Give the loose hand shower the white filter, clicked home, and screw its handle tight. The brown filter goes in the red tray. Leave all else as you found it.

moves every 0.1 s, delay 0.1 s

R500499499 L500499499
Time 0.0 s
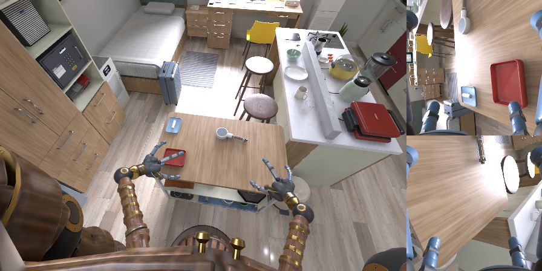C556 R596743342484556581591476535196t500390679i609500679m500609679r391500679e551674203 L452738363566551556541538417196t500610679i610500679m500390679r390500679e454677235 E509556

hold
Re507499496
hold
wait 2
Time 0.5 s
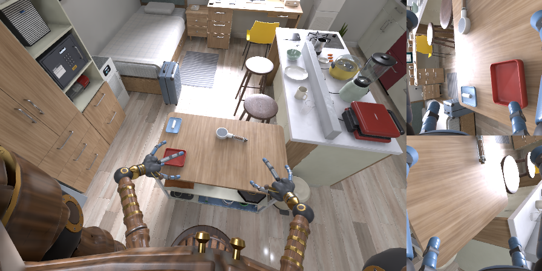C556 R596743342484556581591476535196t500390679i609500679m500609679r391500679e553674202 L452739363566551556541538417196t500610679i610500679m500390679r390500679e454678235 E509556

hold
hold
B503505498
B508511496
B510513496
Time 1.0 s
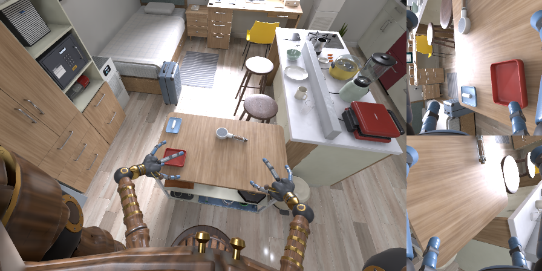C556 R595744343484556581591476535196t500390679i609500679m500609679r391500679e551674203 L451738364566551556541538417196t500610679i610500679m500390679r390500679e452678237 E509556

B506508498
hold
B501501500
B501502499
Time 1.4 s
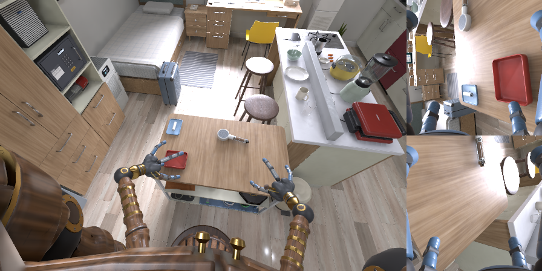C556 R597743341484556581591476535196t500390679i609500679m500609679r391500679e555674200 L453739362566551556541538417196t500610679i610500679m500390679r390500679e455677233 E509556

B501502499
B502503499
B503504499
B504505498
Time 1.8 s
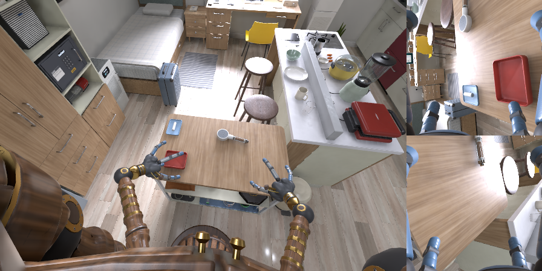C556 R595744343484556581591476535196t500390679i609500679m500609679r391500679e552674203 L452738364566551556541538417196t500610679i610500679m500390679r390500679e453678236 E509556

B504506498
B504506498
B504506498
B505507498
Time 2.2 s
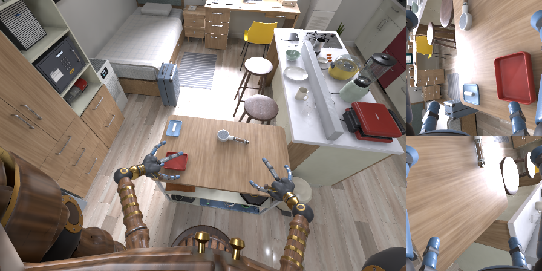C556 R595743343483556581591476535196t500390679i609500679m500609679r391500679e553674202 L452739363566551556541538417196t500610679i610500679m500390679r390500679e454678235 E509556

B506508497
B506508497
B506508497
B506508498
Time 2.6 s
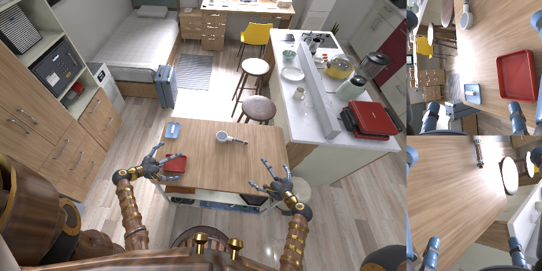C556 R593743346482556581590476537196t500390679i609500679m500609679r391500679e553674205 L448738363564551558543538418196t500610679i610500679m500390679r390500679e452678236 E508556

B506509498
L497503504 B507509497
B507509497
B507509497
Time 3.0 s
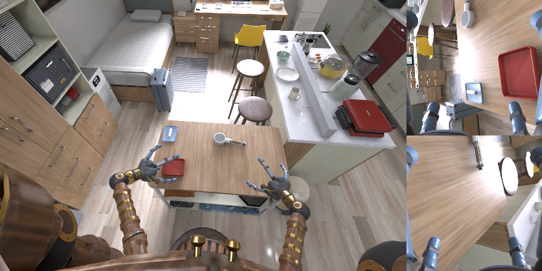C555 R588744349479555581589476539196t500390679i609500679m500609679r391500679e552674209 L444738362563550560545539420196t500610679i610500679m500390679r390500679e451678237 E506556

B507509498
B507509498
B506509497
hold
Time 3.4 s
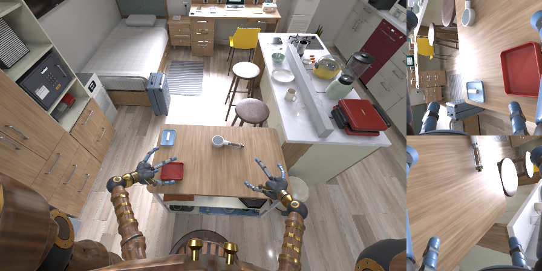C554 R586744352478555580588476540196t500390679i609500679m500609679r391500679e552675211 L442739364562550560546539420196t500610679i610500679m500390679r390500679e450679239 E505555

R499501504 L498503503
hold
L498503504
hold
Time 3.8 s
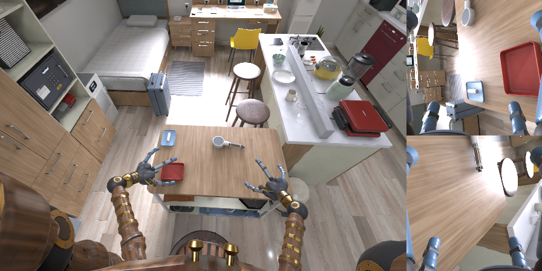C554 R586744352478555580588476540196t500390679i609500679m500609679r391500679e552675211 L442739363562550560546539420196t500610679i610500679m500390679r390500679e450679239 E505555

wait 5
R497501505
hold
hold
hold
hold
R498498505 L497501505
R498494505e499492497 L497497505e504492494
R497492505e500488497 L497494505e504488494
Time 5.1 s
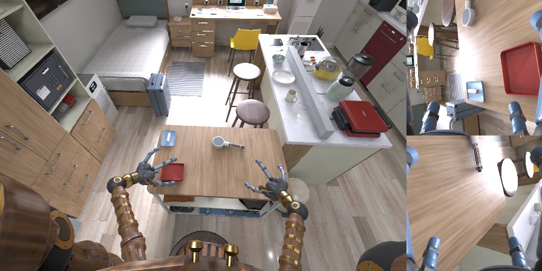C555 R589743350480555581589476538196t500390679i609500679m500609679r391500679e552674209 L445738364563551559544538419196t500610679i610500679m500390679r390500679e451678239 E507556

R498494504e500490498 L498495504e503490495
hold
R502496499e499494496 L502496499e504494493
hold
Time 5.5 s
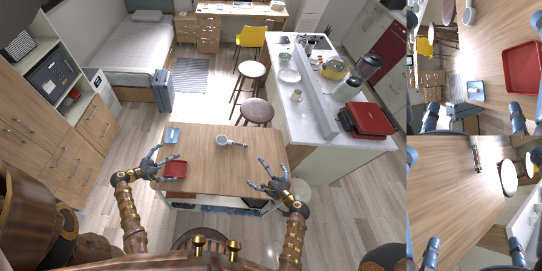C556 R593744346482556581590476536196t500390679i609500679m500609679r391500679e553674206 L449739364565551557543538418196t500610679i610500679m500390679r390500679e453678238 E508556

hold
R500500500 L500500500 B499499500
B492492500
B481481500
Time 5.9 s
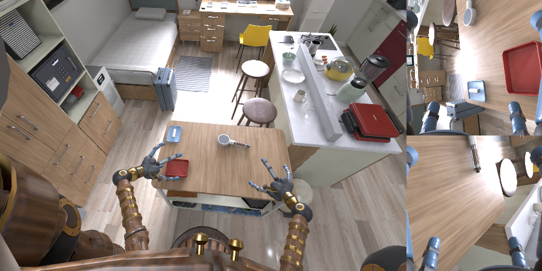C556 R595743344483556581590476536196t500390679i609500679m500609679r391500679e554674203 L451739362565551557542538418196t500610679i610500679m500390679r390500679e454678235 E508556

B472471500
B470468500
B473472500
B482482500
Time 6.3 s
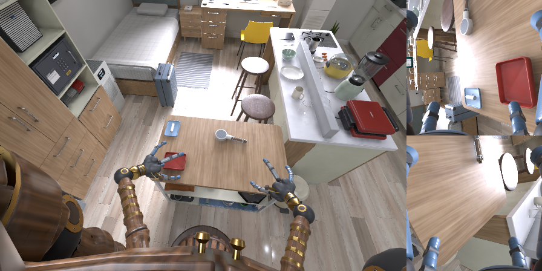C556 R596743342484556581591476534196t500390679i609500679m500609679r391500679e552674202 L452738363566551556541538417196t500610679i610500679m500390679r390500679e453677235 E509556

hold
hold
hold
hold
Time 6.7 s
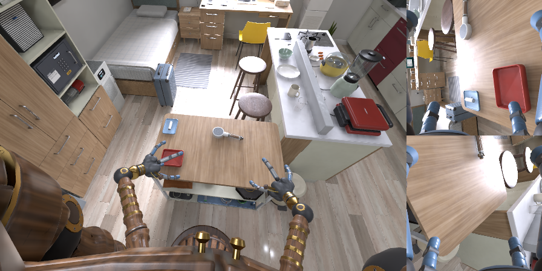C556 R595743343484556581591476535196t500390679i609500679m500609679r391500679e553674201 L452739363566551556541538417196t500610679i610500679m500390679r390500679e454678235 E509556

hold
hold
hold
hold
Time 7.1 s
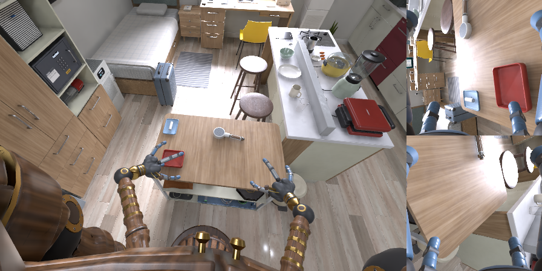C556 R596743342484556581591476535196t500390679i609500679m500609679r391500679e553674202 L452738363566551556541538417196t500610679i610500679m500390679r390500679e454677235 E509556

hold
hold
R499499500 L498500500
Re499504498 Le501504498
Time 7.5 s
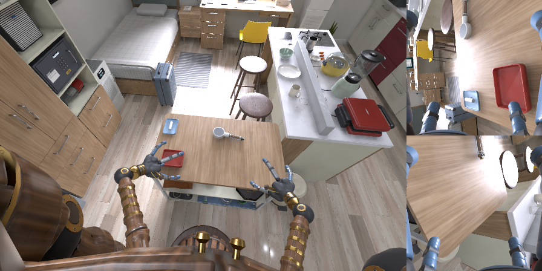C556 R596743342484556581591476535196t500390679i609500679m500609679r391500679e553674201 L452739363566551556541538417196t500610679i610500679m500390679r390500679e454677234 E509556

Re498509497 Le501510497
Re498513497 Le501514497
Re499513497 Le501514498
Re499512498 Le501512499
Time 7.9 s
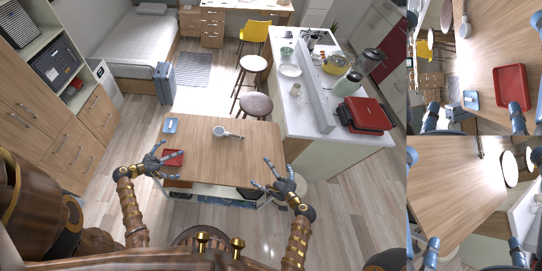C556 R596738342484556581591476535196t500390679i609500679m500609679r391500679e552673200 L452733363566551556541538417196t500610679i610500679m500390679r390500679e454677234 E509556

R499500500 L500500500
R499500500
Re500502500 Le500502500
hold
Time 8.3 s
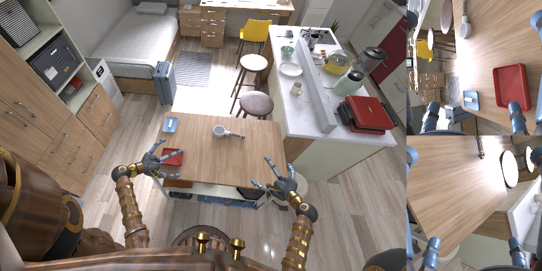C556 R596736342484556581591476535196t500390679i609500679m500609679r391500679e552673200 L452731363566551556541538417196t500610679i610500679m500390679r390500679e455677233 E509556

hold
Re500503499 Le500503499
hold
Re499505499 Le501506499
